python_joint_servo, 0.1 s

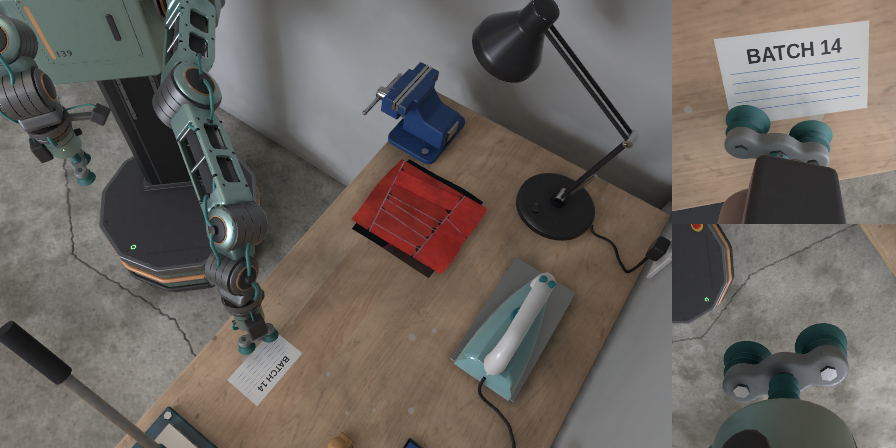R joints 138 2 62 95 52 -43 82, 486 24 222, 5 10 -99, 96 27 7, 40. L joints 99 -7 -50 36 -49 -28 68, 788 297 38, 36 10 -93, 37 -93 4, 40. Torso joints 657. Camera 1135 382 1047, -50 8 -86, 14 99 1
right.servo_j([2.415, 0.040, 1.075, 1.659, 0.909, -0.744, 1.434])
right.gripper.move(0.040)
left.servo_j([1.730, -0.119, -0.878, 0.626, -0.858, -0.490, 1.190])
left.gripper.move(0.040)
torso.move(0.657)

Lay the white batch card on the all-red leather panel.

right.servo_j([2.414, 0.037, 1.074, 1.655, 0.909, -0.746, 1.433])
left.servo_j([1.697, -0.082, -0.854, 0.547, -0.827, -0.518, 1.188])
